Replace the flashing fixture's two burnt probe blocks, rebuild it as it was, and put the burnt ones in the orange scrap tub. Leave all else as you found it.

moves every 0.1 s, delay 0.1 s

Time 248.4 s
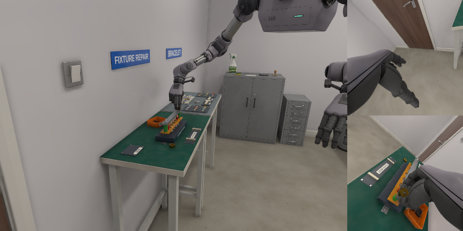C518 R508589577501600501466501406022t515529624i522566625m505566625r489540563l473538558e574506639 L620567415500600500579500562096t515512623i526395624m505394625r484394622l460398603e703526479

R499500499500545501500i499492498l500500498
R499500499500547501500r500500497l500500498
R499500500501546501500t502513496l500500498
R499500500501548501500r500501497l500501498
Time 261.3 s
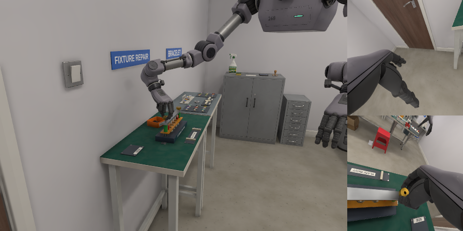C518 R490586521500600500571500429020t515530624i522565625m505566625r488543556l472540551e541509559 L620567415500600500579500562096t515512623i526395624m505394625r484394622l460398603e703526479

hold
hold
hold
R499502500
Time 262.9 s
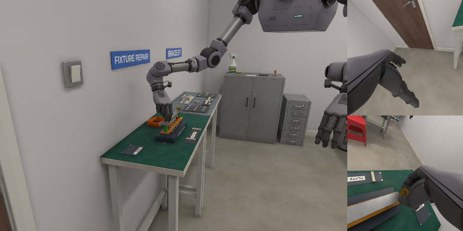C518 R491588521500600500539500408020t515530624i522565625m505565625r488543556l472540551e550519570 L620567415500600500579500562096t515512623i526395624m505394625r484394622l460398603e703526479

R499501500499516501500t501516495i499492498m500491497
R499500500499506501500t501515496
hold
Ri500493498m500492497
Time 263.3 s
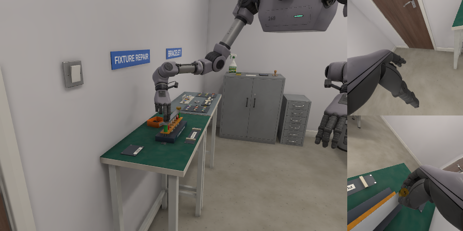C518 R491588521500600500514500401021t515529624i522564625m505565625r488543556l472540551e557523576 L620567415500600500579500562096t515512623i526395624m505394625r484394622l460398603e703526479

R499501500t501512497i500495499m500494498
R499500499t500504499i500498499m500498499
R501500496t500499500i500501500m500501500
R505501493
R509501489i500502500m500502500
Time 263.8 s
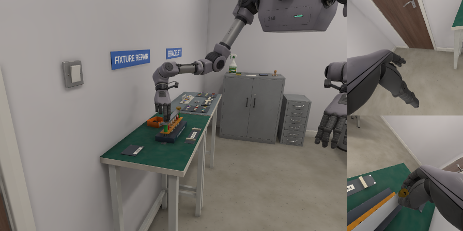C518 R491588521500600500514500401023t515527624i522564625m505565625r488543556l472540551e557524575 L620567415500600500579500562096t515512623i526395624m505394625r484394622l460398603e703526479

R512502487t500502499
R511501485500500499500t501503499i500504500m500503500
R505500483t501503498i501506500m500506500r500499503l500499502
R498499482t500505498m500505500r500498506l500499504
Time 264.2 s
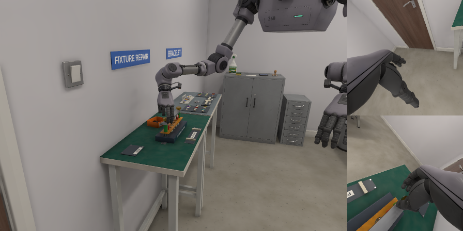C518 R495589516500600501514501401035t516518625i522568625m505568625r488543556l472540551e560525573 L620567415500600500579500562096t515512623i526395624m505394625r484394622l460398603e703526479

R491499485t498506499r500497507l500499505
R485498490t496506499r500499506l500499505
R481498496t492507499r500500504l500499504
R478498502t488505500l500499503
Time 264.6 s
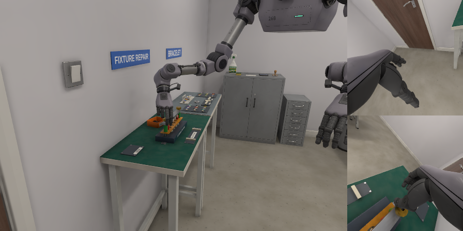C518 R493589511501600500513500401033t524524623i523572625m505572625r489540564l473539557e558523567 L620567415500600500579500562096t515512623i526395624m505394625r484394622l460398603e703526479

R483499511t488497501l500499502
R493501516t492492502r500500501
R503502516t496492501
R509501513t499493501
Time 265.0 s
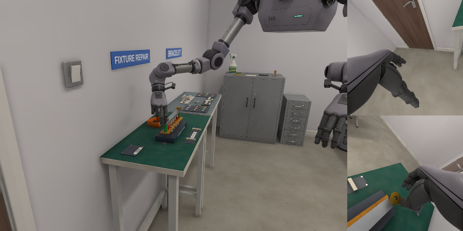C518 R487588515500600500514500401032t510526624i523572625m505572625r489540566l473537559e553520567 L620567415500600500579500562096t515512623i526395624m505394625r484394622l460398603e703526479

R514501508t502494501
R517501502t504497501
R516501495t507500500
R514501490t508504500
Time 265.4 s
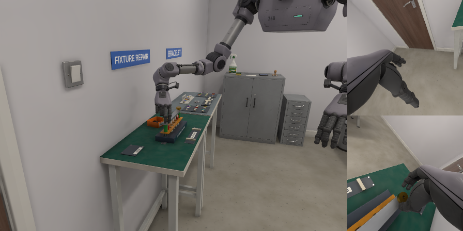C518 R493588518500600500514501401043t509515625i523572625m505572625r489540566l473537559e557524573 L619567415500600500579500562096t515512623i526395624m505394625r484394622l460398603e703526479

R507500486t507507500
R500500483t505510499
R491499485t502511499
R486499488t498512499
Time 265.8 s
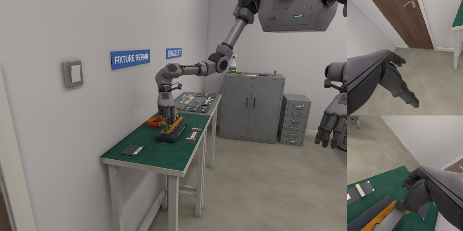C518 R495589513501600501514501401042t520515625i523572625m505572625r489540566l473537559e560525570 L620567415500600500579500562096t515512623i526395624m505394625r484394622l460398603e703526479

R481498495t495510499
R479498502
R483499510t491497500
R492501515t491492501
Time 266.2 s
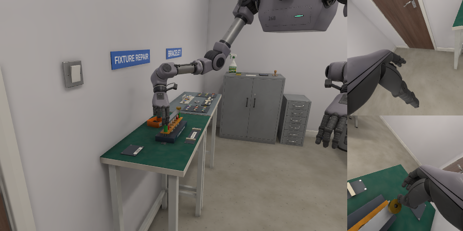C518 R489588511500600500513500401024t519533622i523572625m505572625r489540566l473537559e554521566 L620567415500600500579500562096t515512623i526395624m505394625r484394622l460398603e703526479

R500501516t493488502
R507502516t496485502
R514502511t500485502
R518502505t503489502
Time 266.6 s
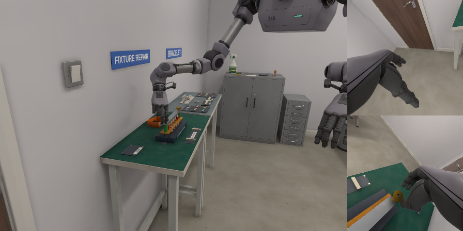C518 R488588516500600500514500401031t509526623i523572625m505572625r489540566l473537559e554521570 L619567415500600500579500562096t515512623i526395624m505394625r484394622l460398603e703526479

R517502497t506495501
R514501491t506501501
R506499487t505504500
R501500485t504508500
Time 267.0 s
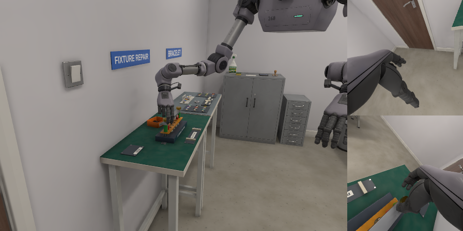C518 R495589516500600500514500401046t514512625i523572625m505572625r489540566l473537559e560525573 L620567415500600500579500562096t515512623i526395624m505394625r484394622l460398603e703526479

R498499489t502509499
Rt499511499
Rt497511499
Rt496509499
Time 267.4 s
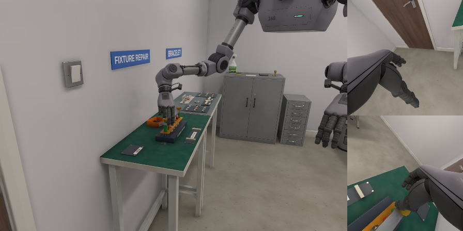C518 R496589513500600500514500401039t519518625i523572625m505572625r489540566l473537559e560525570 L620567415500600500579500562096t515512623i526395624m505394625r484394622l460398603e703526479

Rt495507499
Rt494504499
hold
Rt495500500
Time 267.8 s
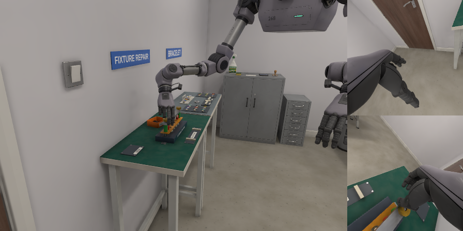C518 R496589512501600500514500401032t517526624i523572625m505572625r489540566l473537559e560525570 L620567415500600500579500562096t515512623i526395624m505394625r484394622l460398603e703526479

Rt495498500
R496499499
R490499496t495496500
R484499494t495495500
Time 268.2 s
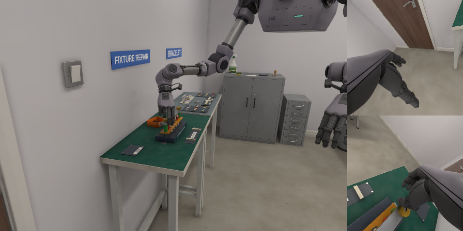C518 R496589512501600500513500401031t516526624i523572625m505572625r489540566l473537559e560525569 L620567415500600500579500562096t515512623i526395624m505394625r484394622l460398603e703526479

R480499498t494493501
R481500506t494491501
R486501513t495489501
R493501515t498489501
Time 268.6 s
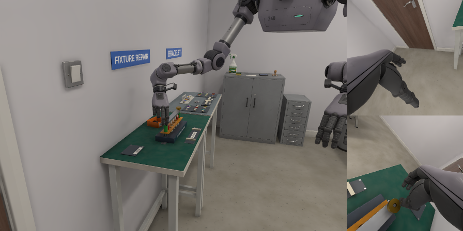C518 R489588511500600500514500401030t512527623i523572625m505572625r489540566l473537559e554521566 L619567415500600500579500562096t515512623i526395624m505394625r484394622l460398603e703526479

R501501515t501490501
R508501513t503495501
R513500508t504501500
R515500503t504504500
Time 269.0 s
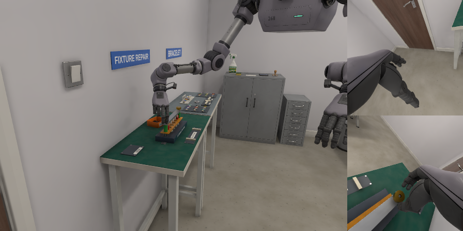C518 R490589517500600500514500401042t511515625i523572625m505572625r489540566l473537559e554522570 L619567415500600500579500562096t515512623i526395624m505394625r484394622l460398603e703526479

R514501497t504506500
R512501491t504508500
R506500486t503509500
R500500484t502510499
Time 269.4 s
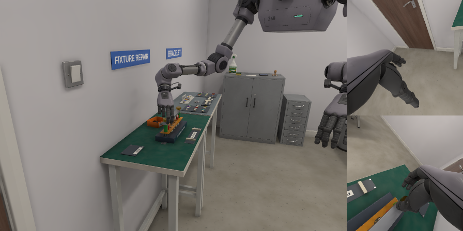C518 R495589516500600501514501401042t516515625i523572625m505572625r489540566l473537559e560525573 L620567415500600500579500562096t515512623i526395624m505394625r484394622l460398603e703526479

R492499485t500510499
R486498489t497508499
R481498495t494505499
R480499502t492500500
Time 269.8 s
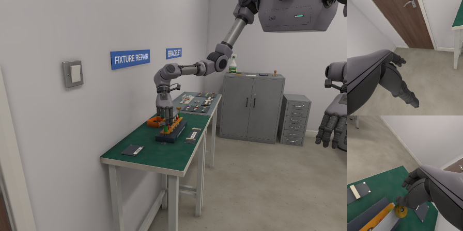C518 R493589510501600500514500401029t521528624i523572625m505572625r489540566l473537559e558523567 L620567415500600500579500562096t515512623i526395624m505394625r484394622l460398603e703526479

R484500510t493495500
R492501515t494492501
R500501516t496489501
R506501515t499488502
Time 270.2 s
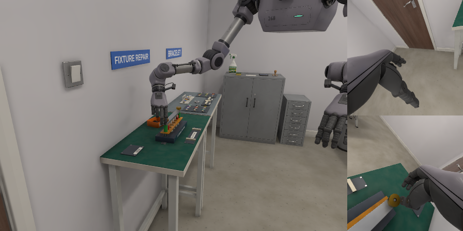C518 R487588514500600500514500401027t512530623i523572625m505572625r489540566l473537559e553520567 L619567415500600500579500562096t515512623i526395624m505394625r484394622l460398603e703526479

R513502511t502488502
R517502506t505491501
R518502499t507497501
R514501492t507502500
